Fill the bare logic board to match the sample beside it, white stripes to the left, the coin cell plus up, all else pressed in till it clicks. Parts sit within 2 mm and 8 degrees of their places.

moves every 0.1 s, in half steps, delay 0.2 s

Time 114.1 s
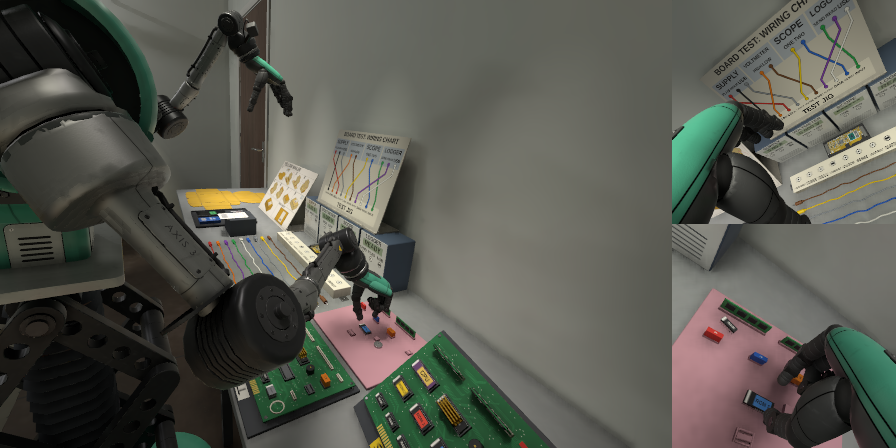C519 R526611407500600500593500536014t515526624i515567625m506543574r490540566l479539559e478557315 L452500481499600500417499445096t515512623i521394624m504394625r487393622l472396602e374511484

hold
R500512500
R498524502
R498530502
R500528500
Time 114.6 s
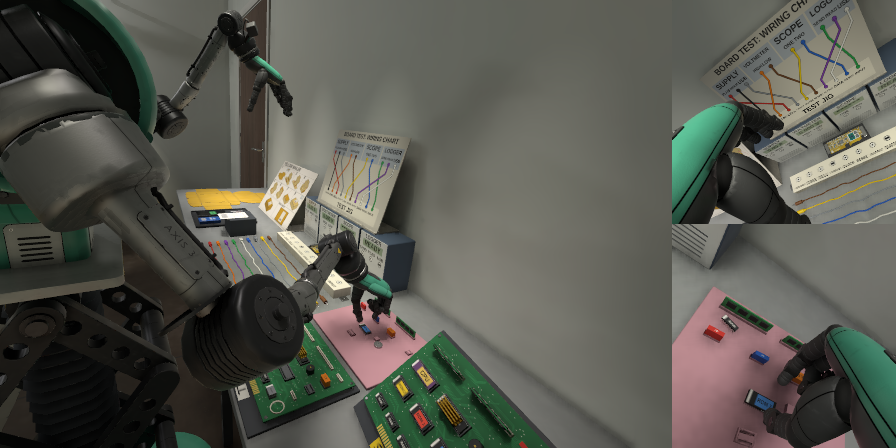C519 R527613407500600500593500536014t515526624i515567625m506543574r490540566l479539559e477558315 L452500481499600500417499445096t515512623i521394624m504394625r487393622l472396602e374511484

R500524498498500498500e501500504
R500518500
R500510500500500500500
hold
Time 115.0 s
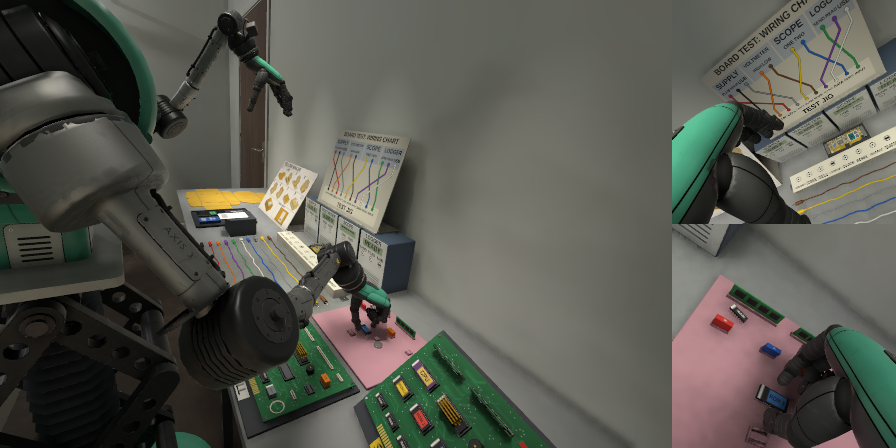C519 R526619407500600499593500536014t515526624i515567625m506543574r490540566l479539559e477558316 L452500481499600500417499445096t515512623i521394624m504394625r487393622l472396602e374511484

hold
hold
Rt500504500i500497500
hold
Rt500505500i500496500
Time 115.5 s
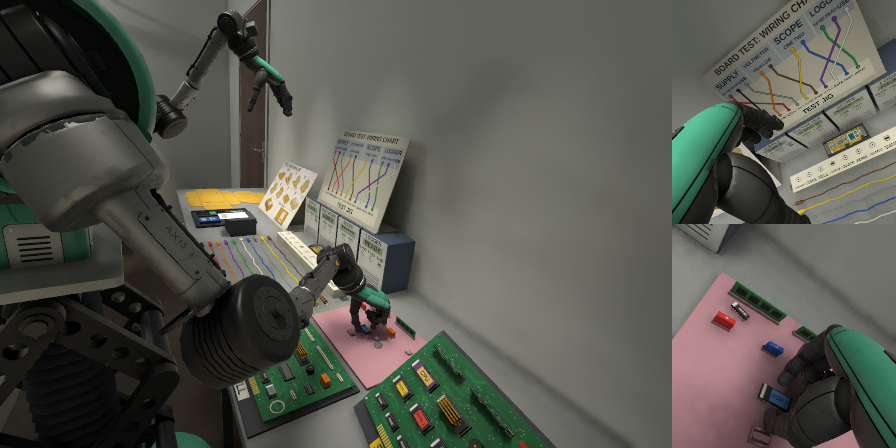C519 R527619407501600500593500536013t515527624i515566625m506543574r490540566l479539559e477558316 L452500480499600500417499445096t515512623i521394624m504394625r487393622l472396602e374511484

Rt500504500i500495500
Rt500503500
R498504498t501503500i501494500
Rt500503500i501494500
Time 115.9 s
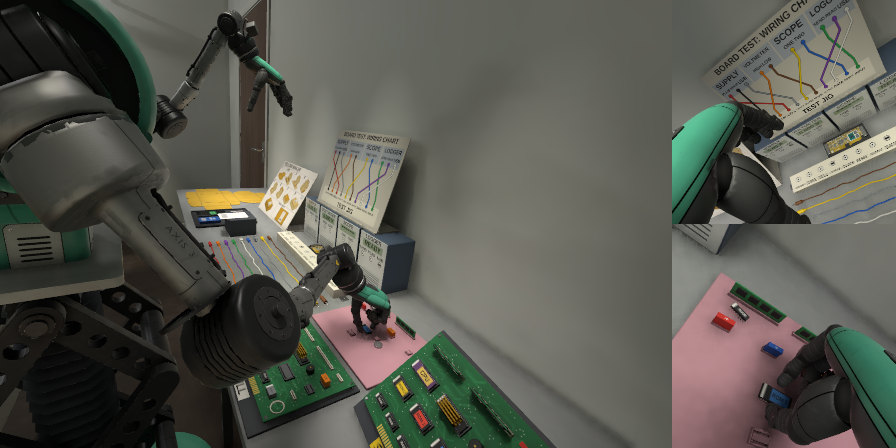C519 R527619407501600500593499536007t515532624i515565626m506543574r490540566l479539559e477558316 L452500480499600500417499445096t515512623i521394624m504394625r487393622l472396602e374511484

Rt500503500i501493499
Rt500503500i501493499
Rt500500499i500496499
Rm500500499r500500499l500500499
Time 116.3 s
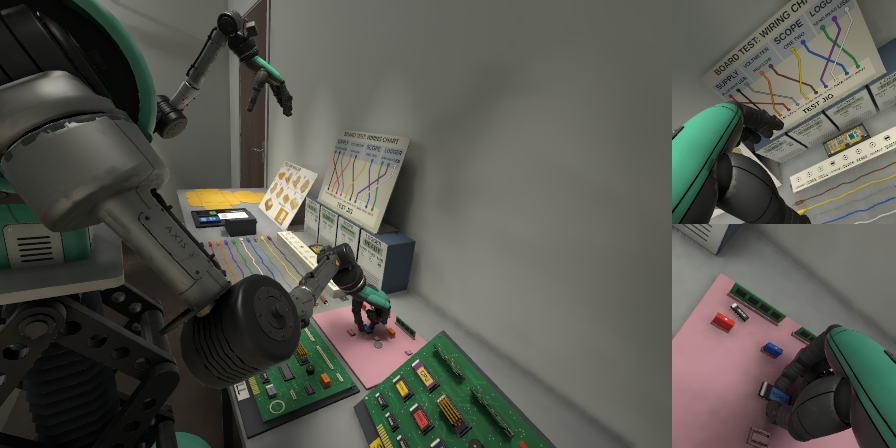C519 R527619407501600500593499536003t515534624i516561626m506543574r490540566l479539559e477558316 L452500480499600500417499445096t515512623i521394624m504394625r487393622l472396602e374511484

R498504498
Rt500501500r500500498
Ri500498499m500500499
hold
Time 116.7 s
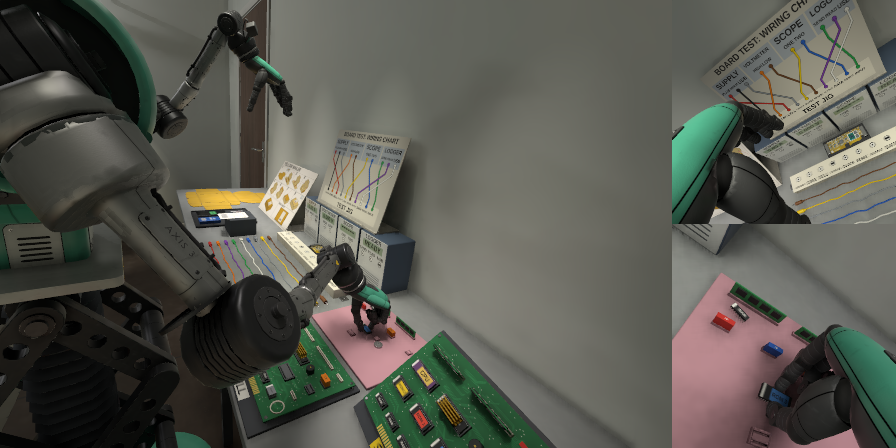C519 R527619407501600500593499536004t515533624i515560626m506543573r490540565l479539559e477558316 L452500480499600500417499445096t515512623i521394624m504394625r487393622l472396602e374511484

R498502498
R498498498
R498488500
R498474498
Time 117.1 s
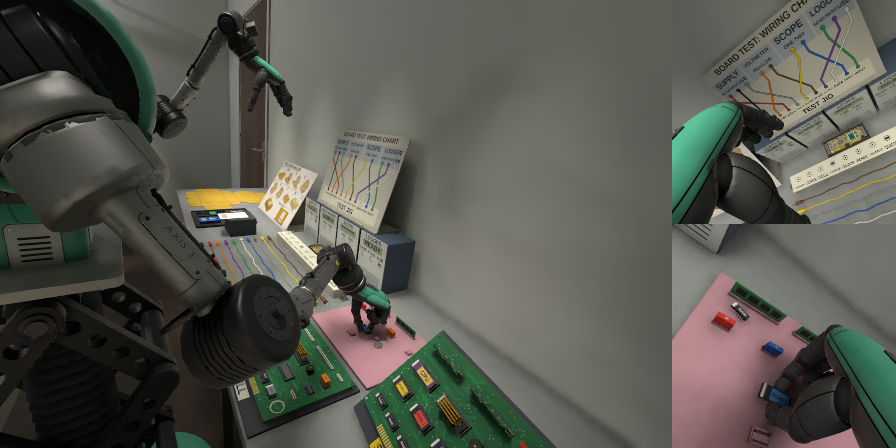C519 R526619407500600500593500536004t515533624i516560625m506543573r490540564l479539558e477558316 L452500481499600500417499445096t515512623i521394624m504394625r487393622l472396602e374511484

R493456493t501502500
R478452482500498500500
R456456463500496500500
R437468447500496500500
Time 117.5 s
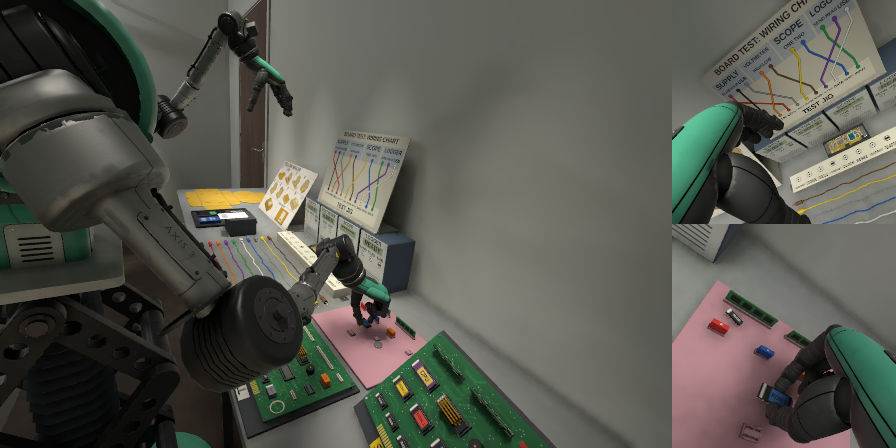C519 R524611405500600500593500536004t515532625i516559625m506543573r490540564l479539558e478557312 L452500481499600500417499445096t515512623i521394624m504394625r487393622l472396602e374511484

R427478437500496500500
R422488433e483484422
R422494431498496502500e483478424
R422498431e480474424
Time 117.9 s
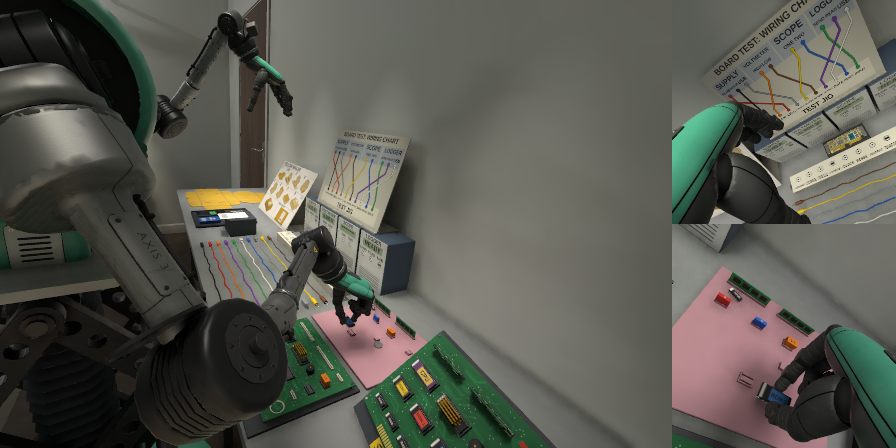C519 R510606392501600500592499539004t515533625i516559625m506543573r490540564l479539558e475555297 L452500480499600499417499445096t515512623i521394624m504394625r487393622l472396602e374511484

R420502432498496500500t500502499e478472427
R422506433500496500500e479466433
R423512435
R435518445498496502500
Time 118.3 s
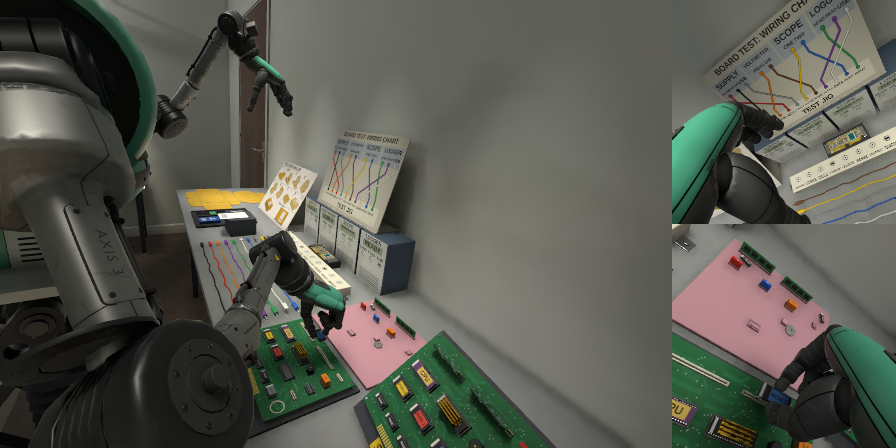C519 R494606378501600500591499541004t515533624i516559625m506543573r490540564l479539558e470549281 L452500481499600499417499445096t515512623i521394624m504394625r487393622l472396602e374511484

R451530458
R470536473
R488532488
R497522496
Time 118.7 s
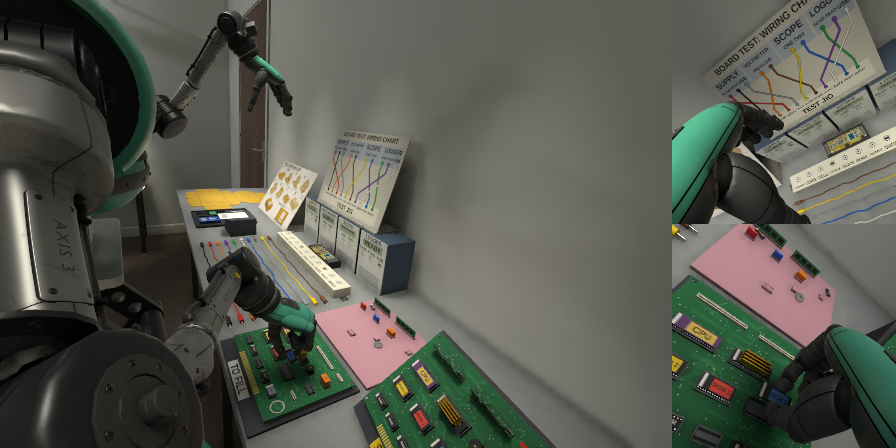C519 R484611369500600500591500543004t515533624i516559625m506543573r490540564l479539558e467545274 L452500480500600500417499445096t515512623i521394624m504394625r487393622l472396602e374511484

hold
hold
hold
R500500500500498500500
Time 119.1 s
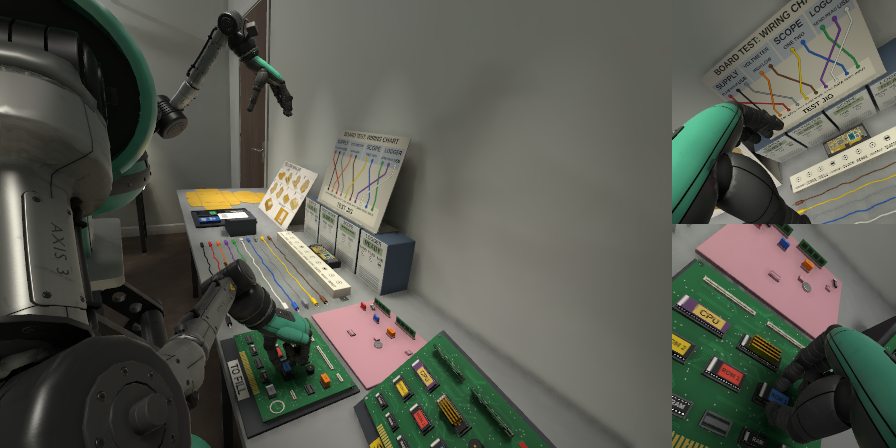C519 R483615368500600499591500542004t515533624i516559625m506543573r490540564l479539558e466546273 L452500480499600500417499445096t515512623i521394624m504394625r487393622l472396602e374511484

R498500498500496500500
R502504498
R504508497
hold
hold
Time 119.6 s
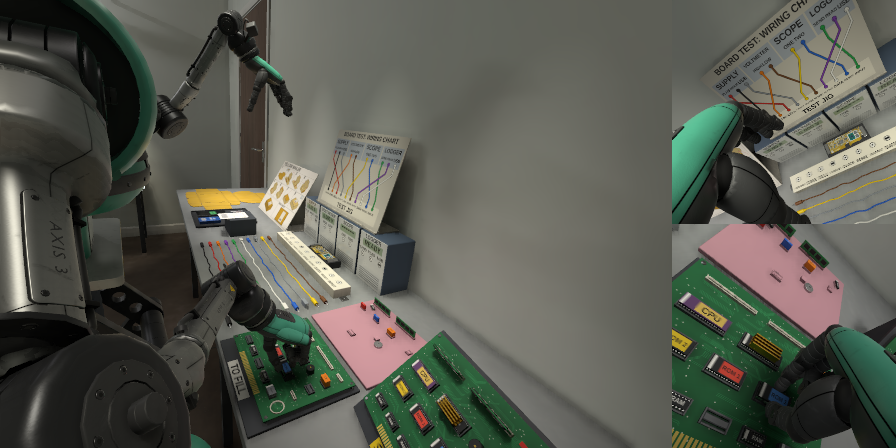C519 R484616367500600499590500544004t515533624i516559625m506543573r490540564l479539558e466545273 L452500480499600500417499445096t515512623i521394624m504394625r487393622l472396602e374511484

hold
R500500500t500507498i501496499l500500499
R500502500t501513496i502490497m500500497r500501498l500500498
R500504500t501518494i503484494r500500497
R500506500m500500497l501501498
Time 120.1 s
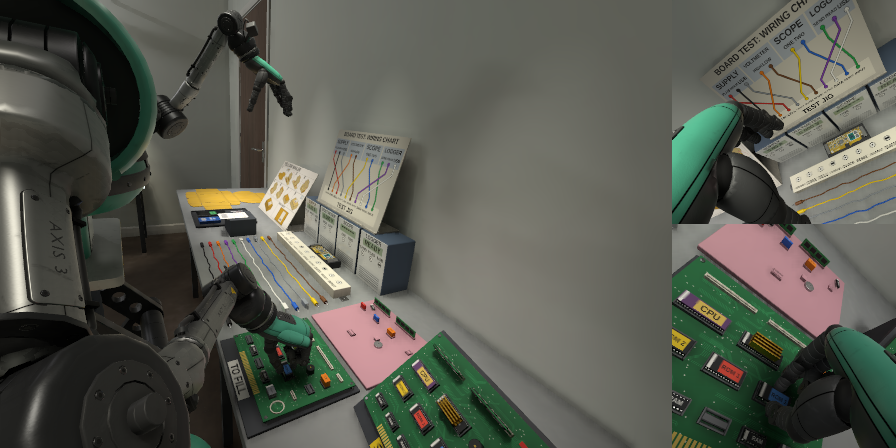C519 R484616367500600499590500544002t515534624i516559625m506544572r490540564l479539558e466545273 L452500480499600500417499445096t515512623i521394624m504394625r487393622l472396602e374511484

R500508500t501515495m500500497r500500497l501501498
R500510498t501509497i501491497m500500497r500500497l501501498
R500510498t501505499i500495499m500500497r500501498l500500498
R500510498500500500500
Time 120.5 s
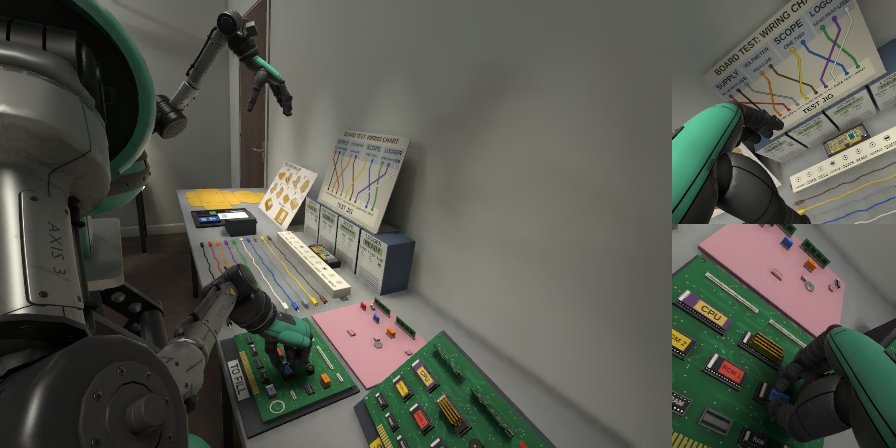C519 R484616368500600500590500544000t514536623i516558625m506544568r490541560l479540555e466546273 L452500480500600500417499445096t515512623i521394624m504394625r487393622l472396602e374511484

Rt502505499m500500501r499501501
hold
Rt502505499i501495499m500500501r500500501l500500501
R500506498t500502500i500498500m500500499r501500500
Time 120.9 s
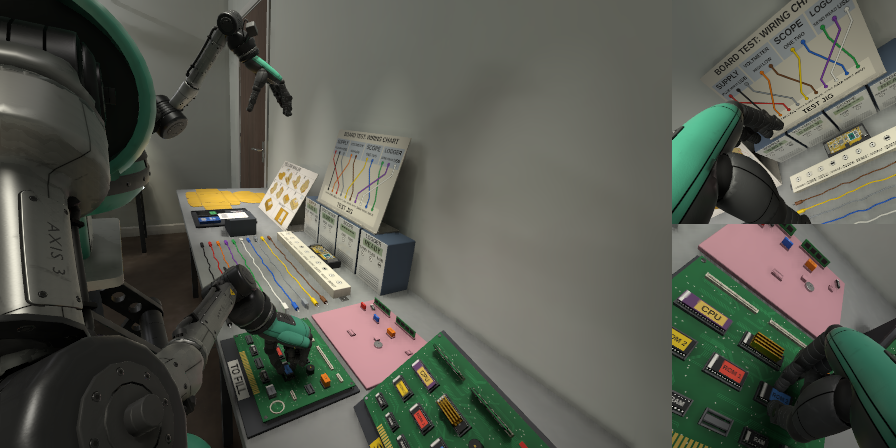C519 R484616368501600500590499544002t514535624i516559626m506544567r490541560l479540554e466546273 L452500480500600500417499445096t515512623i521394624m504394625r487393622l472396602e374511484

R500502498t500499500i500501500r501500499l501500500
R500500498t500499500l500500499
R502496500t500498500i500502500
R502488500t500497500i500502500
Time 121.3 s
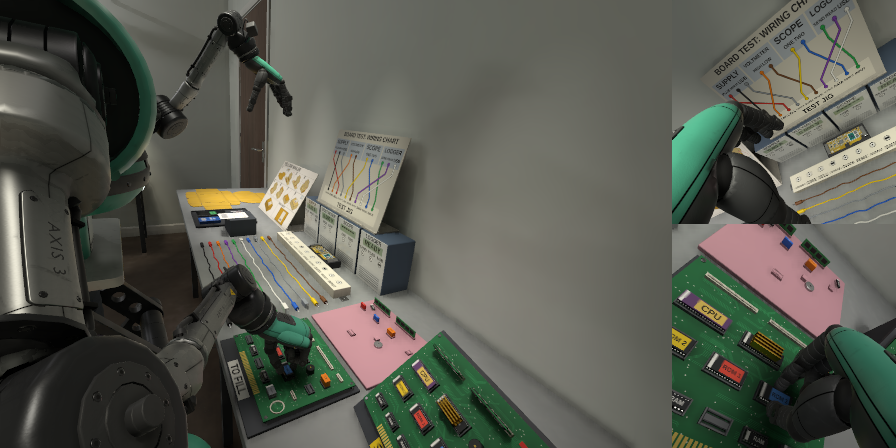C519 R484616368500600500590500544004t515533624i516560626m506544567r491541560l479540554e466545273 L452500481499600500417499445096t515512623i521394624m504394625r487393622l472396602e374511484

R502476502t500496500i500504500
R514464508t500498500i499504499m500500502r499500502l500500502
R530460519t500499500m500500505r499500503l500500503
R553466535m500500505r499500504l500500503
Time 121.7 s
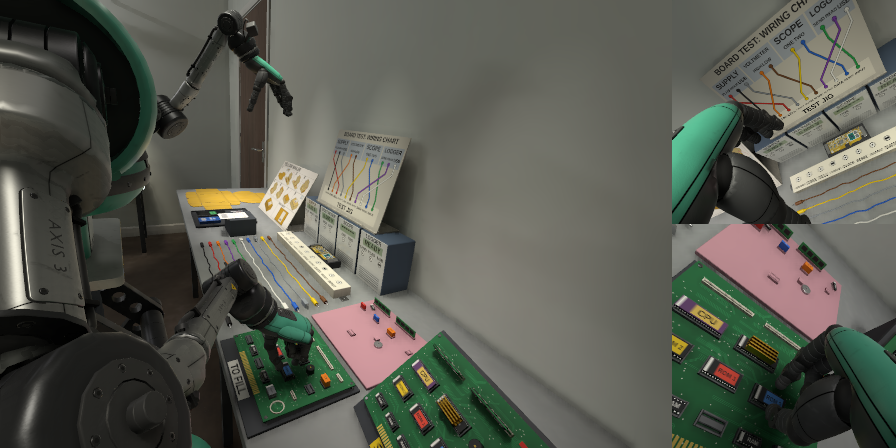C519 R485612368500600500590500544009t514530624i516563626m506544567r491541560l478540554e467544273 L452500480499600500417499445096t515512623i521394624m504394625r487393622l472396602e374511484

R574476545t501499500m500500505l500500502e527514538
R587484551m500500502r500500502l500500502e531518547
R590488554m500500502r500500502e528522554
R590494554502502500500e525524558
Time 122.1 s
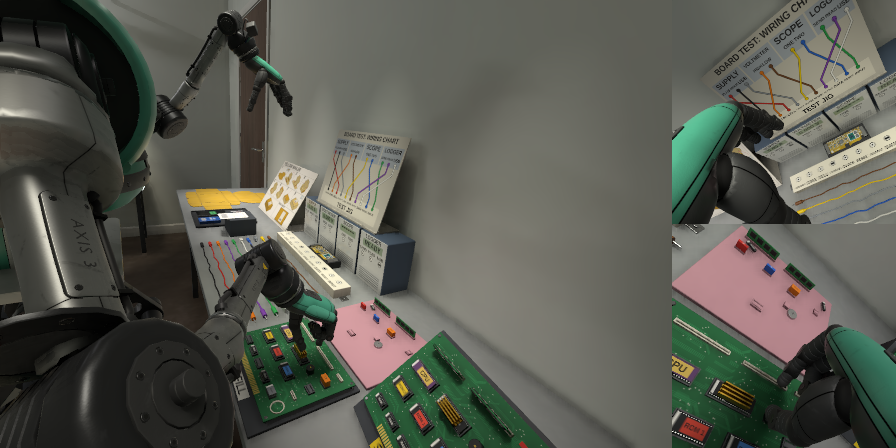C519 R499606377500600499590500544010t515529624i515565625m506543573r490541563l478540557e472547280 L452500480499600500417499445096t515512623i521394624m504394625r487393622l472396602e374511484

R592494554l501500501e526518562
R592498554r500499501
R592500554
R591504552r500499501l500499501
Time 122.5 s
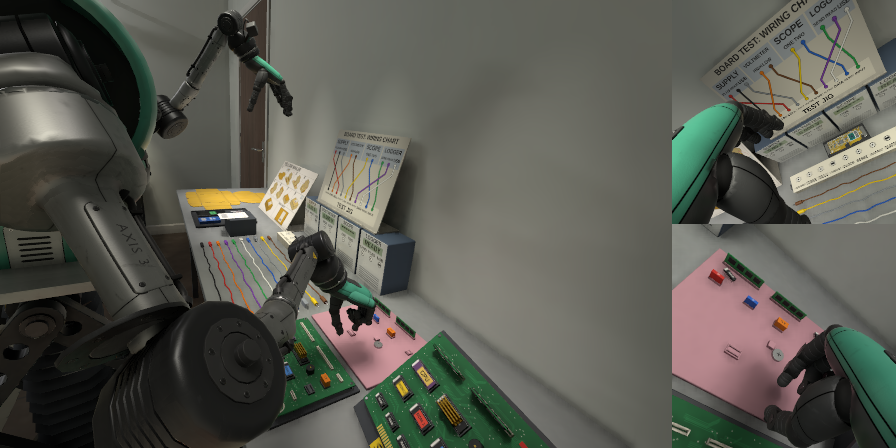C519 R515605387500600500590500544010t515529624i515565625m506543574r490541565l478540559e476550290 L452500480499600500417499445096t515512623i521394624m504394625r487393622l472396602e374511484

R589506552
R578510546502502498500
R562514537
R541522521
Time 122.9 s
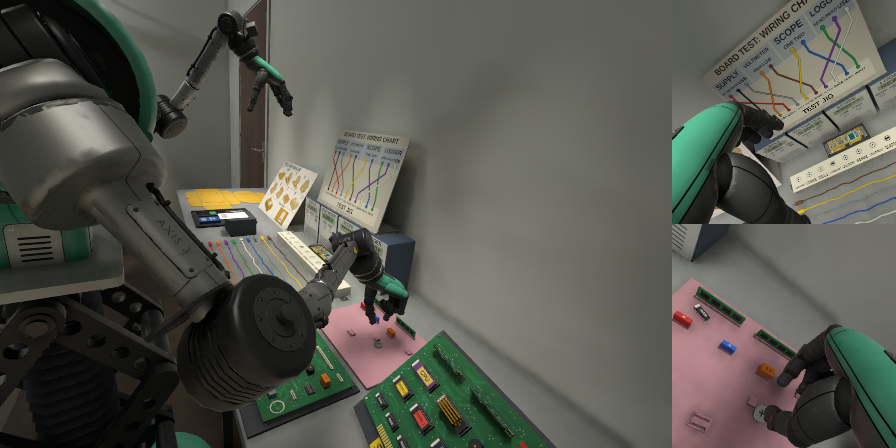C519 R536607400500600500590500543010t515529624i515565625m506543574r490540566l478539560e482553309 L452500481499600500417499445096t515512623i521394624m504394625r487393622l472396602e374511484

R520526508
R506520501
hold
hold
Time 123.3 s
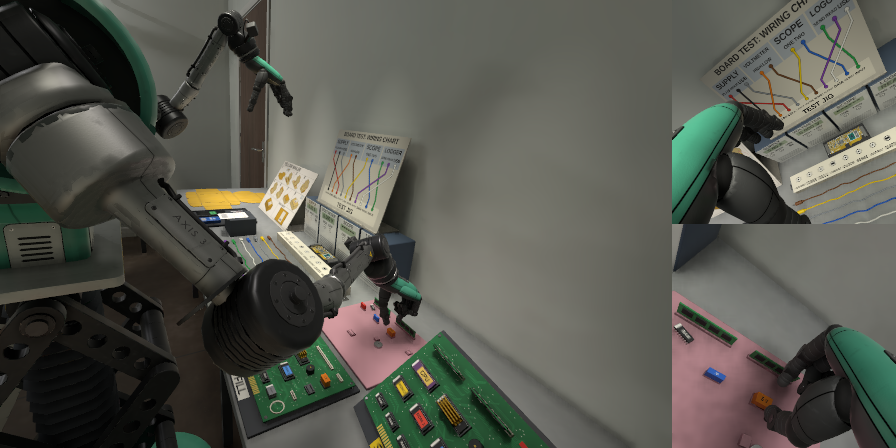C519 R541611404500600500590500543010t515529624i515565625m506543574r490540566l478539560e483553315 L452500481499600500417499445096t515512623i521394624m504394625r487393622l472396602e374511484

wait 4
R500500498
hold
hold
hold
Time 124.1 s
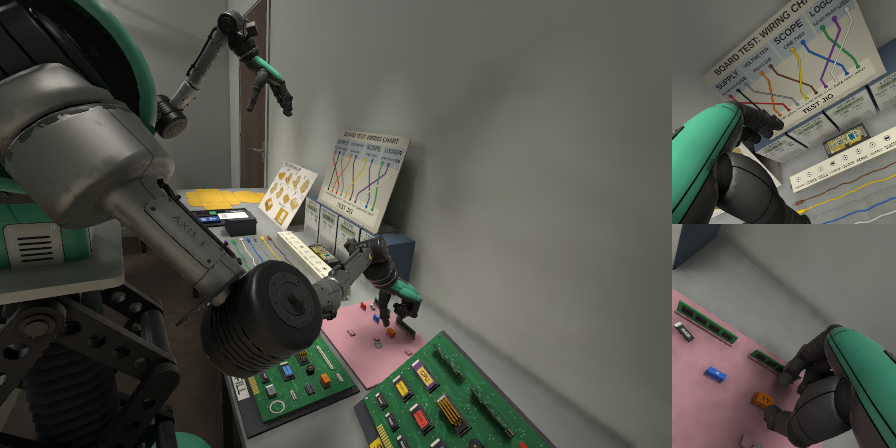C519 R541611403501600500590499543010t515529624i515565625m506543574r490540566l478539560e482553315 L452500480499600500417499445096t515512623i521394624m504394625r487393622l472396602e374511484

R500510502
R500520502498500502500
R500524502
R500522502
R500520500
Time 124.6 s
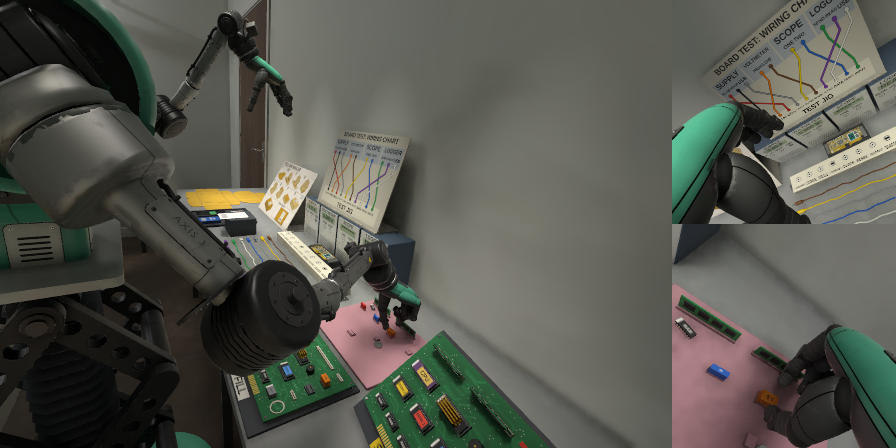C519 R542614404500600500590501543010t515529624i515565625m506543574r490540566l478539560e482554316 L452500480499600500417499445096t515512623i521394624m504394625r487393622l472396602e374511484

R500514500
hold
R498502500
hold
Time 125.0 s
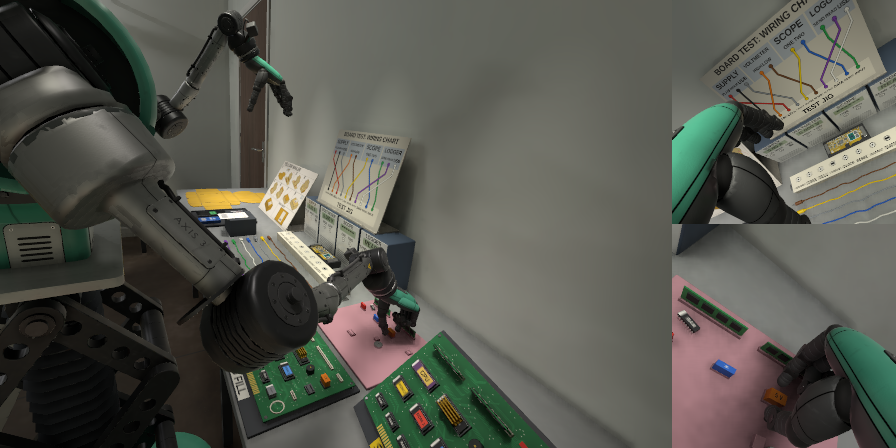C519 R542617404500600500590501543010t515529624i515565625m506543574r490540566l478539560e481554317 L452500480499600500417499445096t515512623i521394624m504394625r487393622l472396602e374511484

hold
Rt500502500i500498500
Rt500504500i501496500
hold
Rt500503500i501496500
Rt500503500i500496500
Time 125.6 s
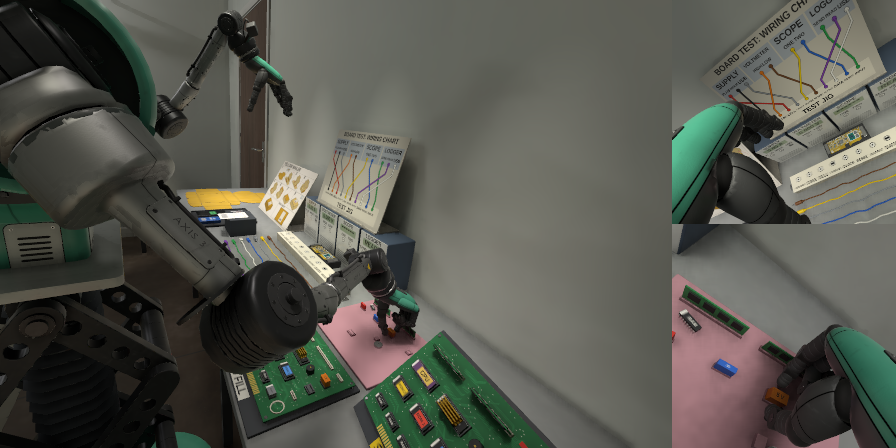C519 R541618404500600500590500543007t515531624i516563625m506543574r490540566l478539560e481555317 L452500480499600500417499445096t515512623i521394624m504394625r487393622l472396602e374511484

Rt500503500
Rt500503500i500496500
Rt499503500i500496500
Rt500501500i500499500
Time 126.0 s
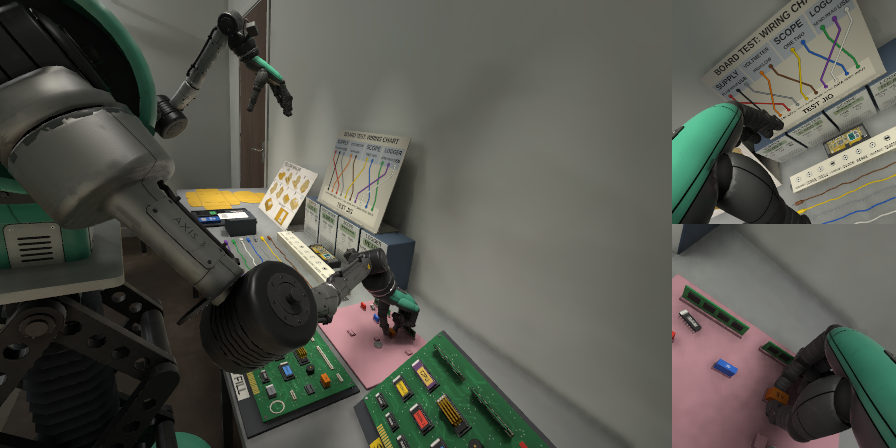C519 R541618404500600500590500543002t515534624i516559625m506543574r490540566l478539560e481554317 L452500481499600500417499445096t515512623i521394624m504394625r487393622l472396602e374511484

Rt500505498i501495498m500500499r500500499l501500499
Rt501510496i502490496m500500497r500500497l501500497
Rt501512496i502489496
R500498498m500500497r500500497
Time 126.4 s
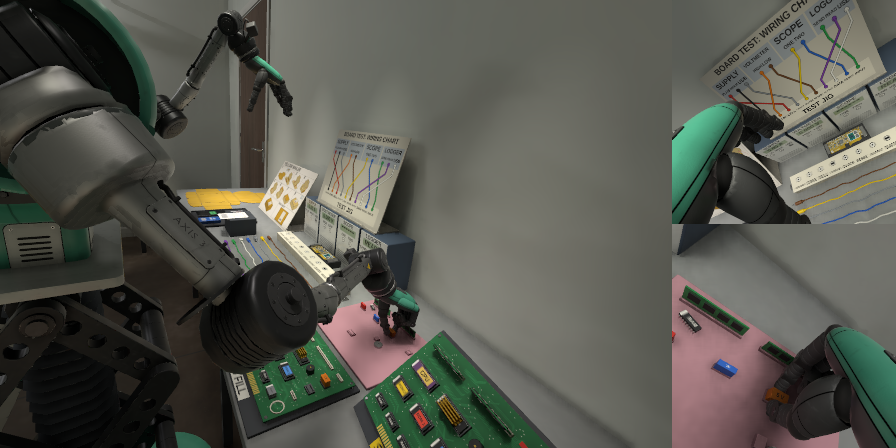C519 R541618404500600500590500543000t515535624i516558625m506544574r490540566l479539559e481554317 L452500480499600500417499445096t515512623i521394624m504394625r487393622l472396602e374511484

R500490498i501489496m500500497r500500497l501501497e507492495
R500478498m500500497
R493464493i502489496m500500497r500500497
R481454483m500500497r500500497l500500498
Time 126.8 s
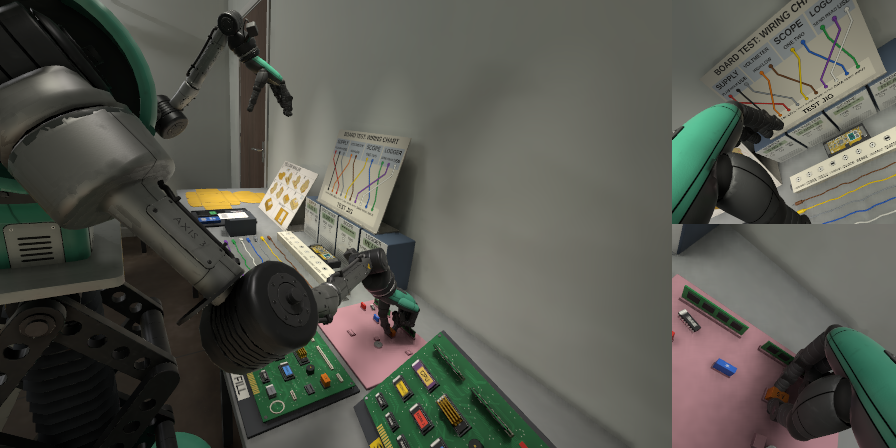C519 R541616404500600500590500543000t515536624i516557625m506544570r490540562l479540556e482553316 L452500481499600500417499445096t515512623i521394624m504394625r487393622l472396602e374511484

R460458463
R441468444m500500497r500501497l500500498
R426478431
R419486426
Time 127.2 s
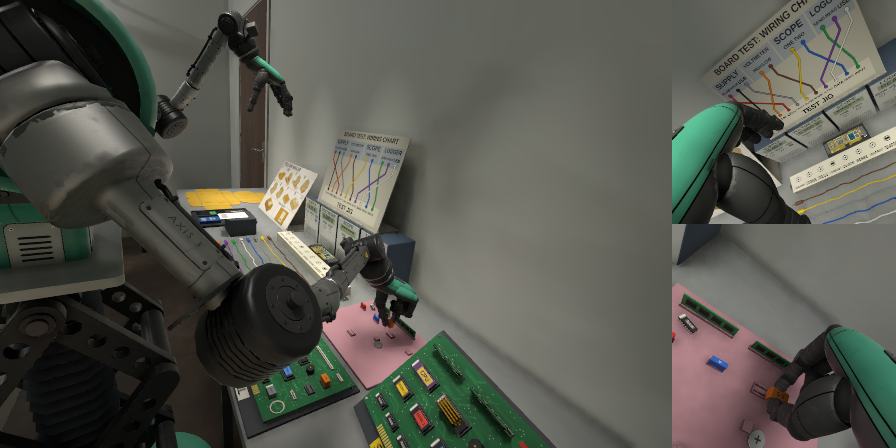C519 R536608398500600500590500543000t515536624i516557625m507544566r490540559l479540553e481552305 L452500481499600499417499445096t515512623i521394624m504394625r487393622l472396602e374511484

R418494424t502511497m500501498r500501499l500501499e476472407
R418498422e479462410
R416500422
R418502424r499501499l500501499
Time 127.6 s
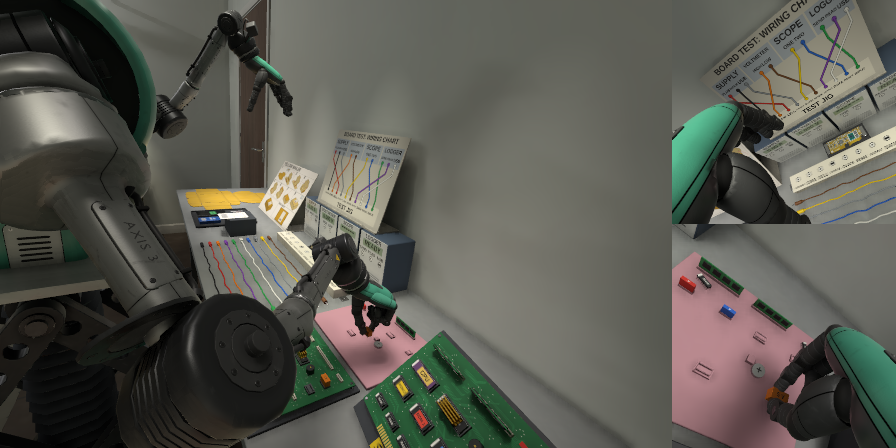C519 R520605382500600500590500543000t515536624i516557625m507544564r490541557l479541552e476547285 L452500480499600499417499445096t515512623i521394624m504394625r487393622l472396602e374511484

R421506425
R423512429
R436522443
R455530458
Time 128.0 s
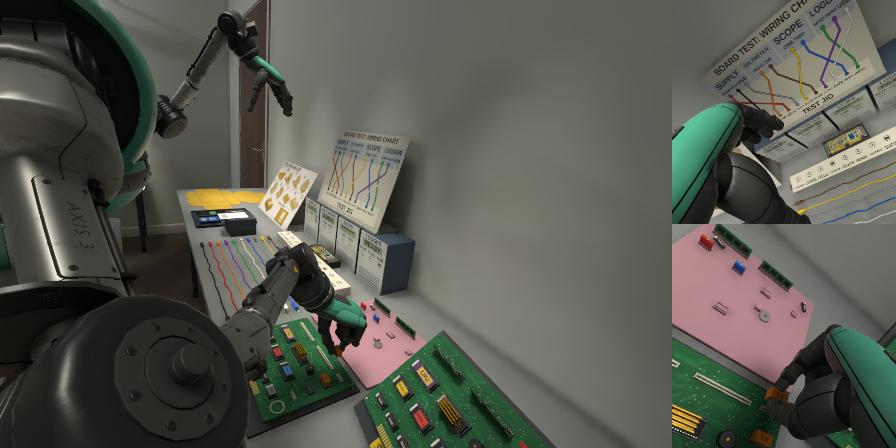C519 R503606366500600500590500543000t516536624i516557625m507545563r490542556l478542551e472536270 L452500480499600499417499445096t515512623i521394624m504394625r487393622l472396602e374511484

R475532476
R490528490
R498516498
hold
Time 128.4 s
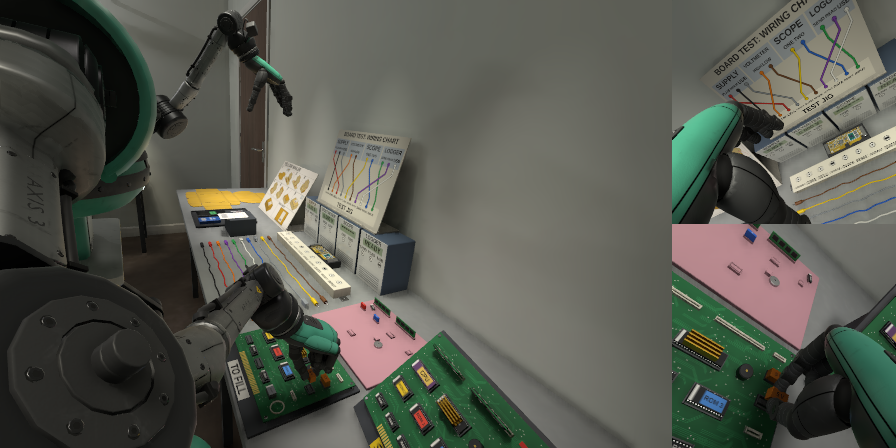C519 R495612358500600500590500543000t516536624i516557625m507545563r490542556l478542551e469534267 L452500480499600500417499445096t515512623i521394624m504394625r487393622l472396602e374511484

hold
hold
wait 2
R502500502
hold
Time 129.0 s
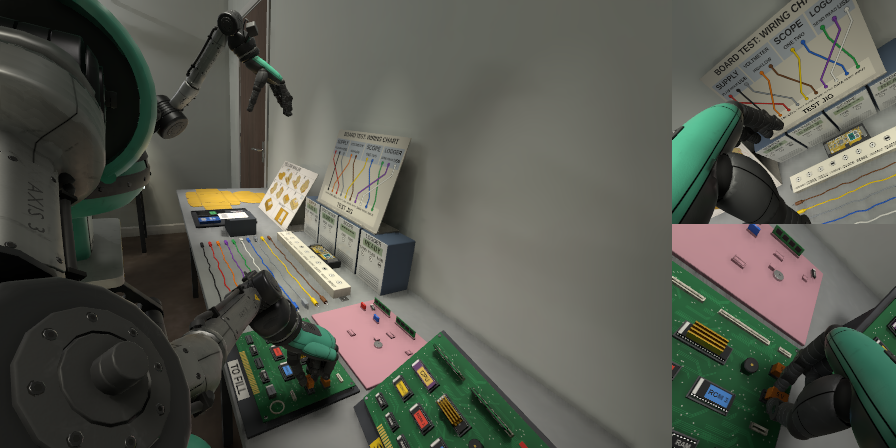C519 R495614358499600500591501543000t516536624i516557625m507545563r490542556l478542551e469534267 L452500480499600500417499445096t515512623i521394624m504394625r487393622l472396602e374511484

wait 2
R498500500
R498502500
R500508498
R504512497
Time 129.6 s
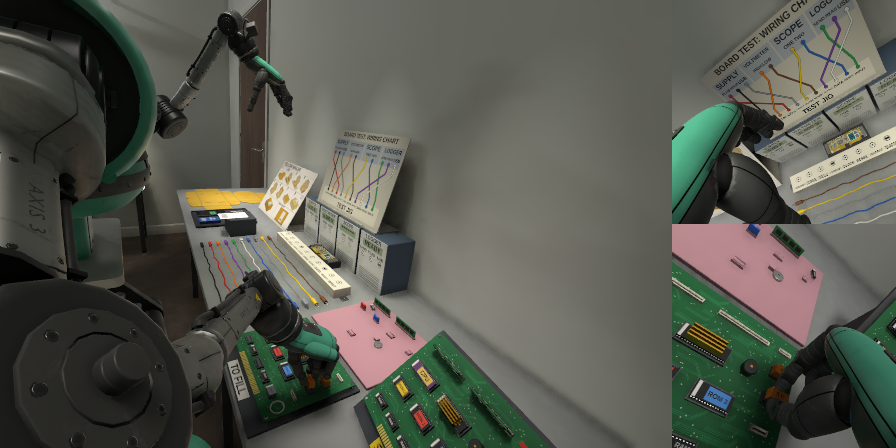C519 R495614358499600500591500543000t516536624i516557625m507545563r490542556l478542551e469534267 L452500480499600500417499445096t515512623i521394624m504394625r487393622l472396602e374511484

R504512497
R502510500
R500508500
R500506500
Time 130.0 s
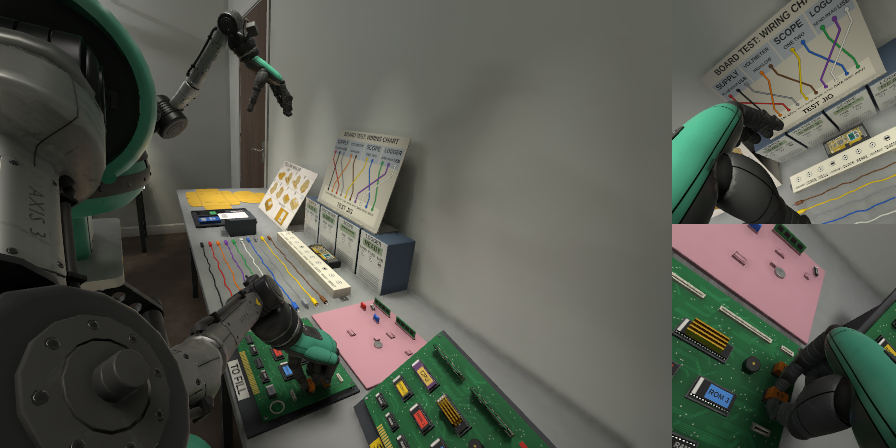C519 R495616358499600500591501543000t516536624i516557625m507545563r490542556l478542551e469535267 L452500480499600500417499445096t515512623i521394624m504394625r487393622l472396602e374511484

R500506500
hold
hold
R500504498t501506498i501495498
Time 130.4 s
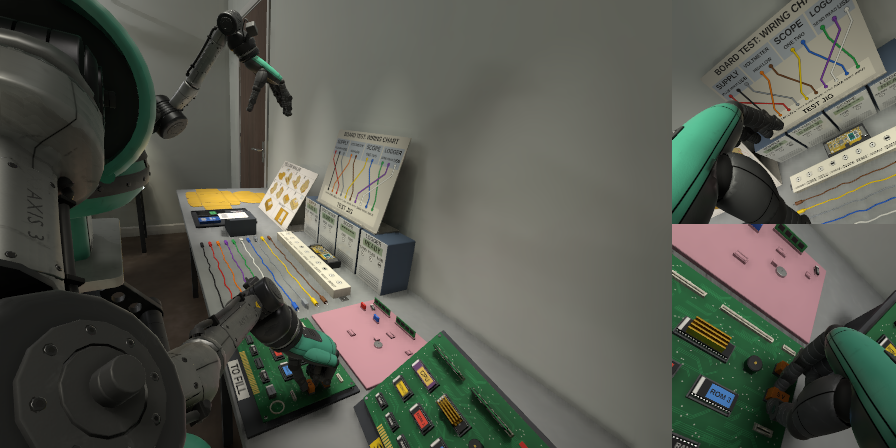C519 R495616358500600500590500543000t516536624i516557625m507545563r490542556l478542551e468536267 L452500480500600500417499445096t515512623i521394624m504394625r487393622l472396602e374511484

R500502498t501500500i500500501
R502500500t500499500i500501500
R502498500t500498500i500501500
R502496500i500501499
R500492500
R500484500
